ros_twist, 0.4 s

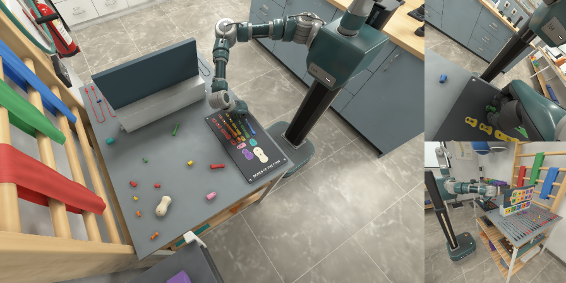R 424 -141 828, -3 -1 -100, -97 23 3, 8, tips 15 30 124, 15 63 126, 6 43 70, -10 41 62, -22 40 57. Base. Camera 878 309 1692, -26 -41 -88, -82 58 -2

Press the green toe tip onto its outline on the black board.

twist: {linear: {x: -0.001, y: 0.000, z: 0.020}, angular: {x: 0.00, y: 0.00, z: 0.00}}
gripper: {position: 0.008}
thumb: {thumb_x: 0.000, thumb_y: 0.000, thumb_z: 0.000}
index: {index_x: 0.000, index_y: 0.000, index_z: 0.000}
middle: {middle_x: 0.000, middle_y: 0.002, middle_z: 0.008}
ring: {ring_x: 0.000, ring_y: 0.000, ring_z: 0.006}
little: {little_x: 0.000, little_y: 0.000, little_z: 0.000}
cmd_vel: {linear: {x: 0.000, y: 0.000}, angular: {z: 0.000}}
